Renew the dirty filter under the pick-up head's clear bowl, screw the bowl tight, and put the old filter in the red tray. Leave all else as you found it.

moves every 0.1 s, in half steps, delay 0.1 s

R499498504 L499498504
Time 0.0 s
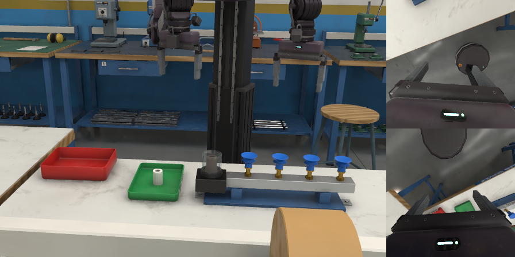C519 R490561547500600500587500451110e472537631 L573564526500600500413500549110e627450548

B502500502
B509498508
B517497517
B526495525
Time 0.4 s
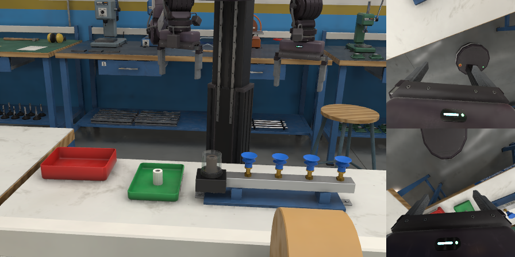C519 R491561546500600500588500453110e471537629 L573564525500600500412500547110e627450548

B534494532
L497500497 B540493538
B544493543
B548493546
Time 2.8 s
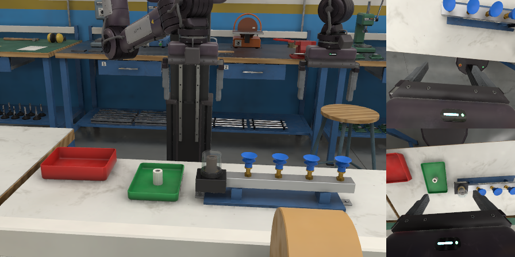C519 R500560480499600495600501496110e447537549 L584564498500600500400500507110e623450542

R518476447465476503500
R525468439459468503500
R531460437453460503500
R539456439450454505500
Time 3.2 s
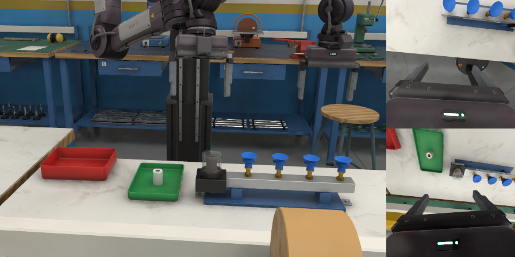C519 R505554467500594467598506517110e441536541 L584564498500600500400500507110e623450542

R546458450451450507500
R549464461453442510500
R545474473458436511500e444454433
R535490489465434516500e442444432
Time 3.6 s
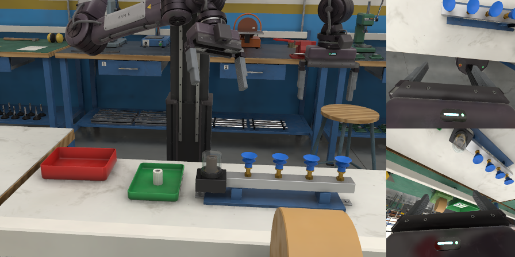C519 R516546457515577438583524550110e429529527 L584564498500600500400500507110e623450542

R520512504475434519500e439436438
R498532514484436524500e436428445
R470548522493438527500e438422452
R439560526504444531500e437418460
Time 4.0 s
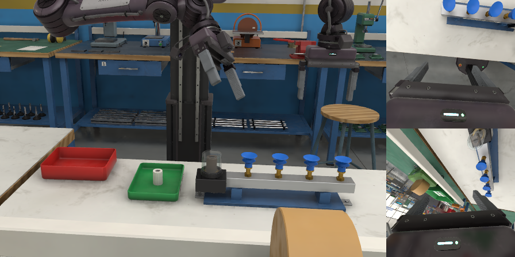C519 R519551457534570438545546577110e415515513 L584564498500600500400500507110e623449542

R408568529514452534500e440416470
R385564529520462536500e444416479
R365556531526470536500e449418487
R355544532529480535500e453422495
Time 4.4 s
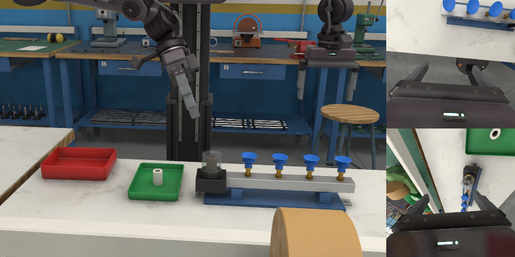C519 R497565463532585458504543590110e401496506 L583564498500600500400500507110e623449542

R350532534532488532500e458424501
R355518536531494527500e464432507
R367506538530500525500e469444511
R382498539527504521500e475450511
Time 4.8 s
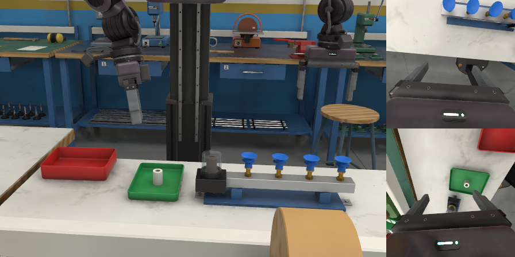C519 R466571470514597481489521597110e391480507 L583564498500600500400500507110e623449542

R402494535523506518500e480462510
R425492530519506513500e487470508
R444490524514506509500e491480508
R465492518509504505500e497486503
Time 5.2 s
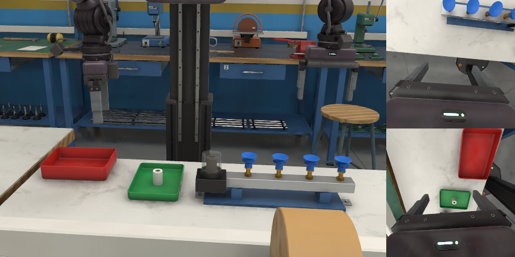C519 R446570477502600497492503600110e385471510 L583564498500600500400500507110e623449542

R484496510505502504500e501494498
Re504498495
R499500502
hold
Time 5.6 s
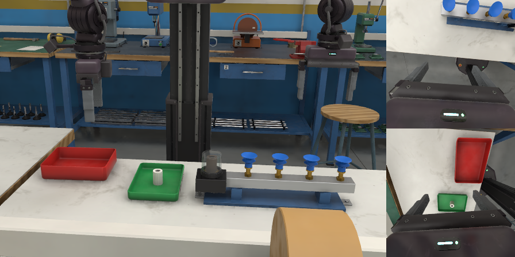C519 R443569478500600500493500600110e384469511 L583564498500600500400500507110e623449542

hold
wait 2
R498498506
hold
hold
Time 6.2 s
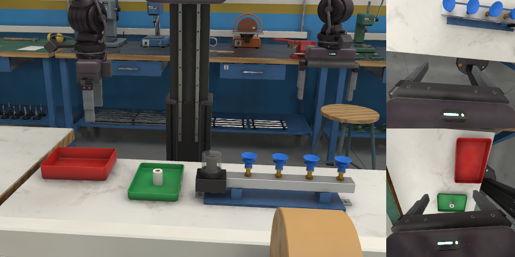C519 R443569479500600500493500600110e384469511 L583564498500600500400500507110e623449542

hold
L492498499500516500460
L482500496500532500460
L478502495500536500460
L482500496498536499500e509602524
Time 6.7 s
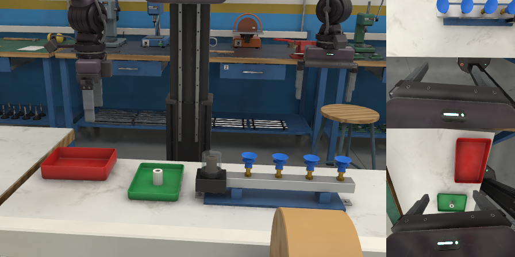C519 R442569479500600500493500600110e384469511 L582564497500600500402500519110e624453542

L484500497498536499460e502628539
L480500496500538500473e494620525
L480502498500538500500e485590506
L473500491498548499500e485558487
